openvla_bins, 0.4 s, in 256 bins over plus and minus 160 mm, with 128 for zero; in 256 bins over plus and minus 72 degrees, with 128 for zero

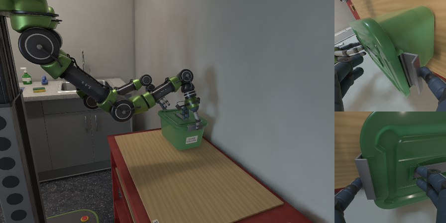R 126 51 1151, 5 80 60, -46 -51 73, 90, tips 0 -54 145, 12 53 148, -12 53 146. L 3 -14 1348, 59 67 -45, 12 48 87, 95, tips 0 59 145, 12 -53 146, -12 -54 146. Base. Camera 598, 3 -94 -33

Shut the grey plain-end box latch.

126 123 126 139 125 132 177 128 128 128 128 128 127 128 128 128 131 113 118 128 128 128 179 128 126 128 128 128 128 128 128 128 128 128 128
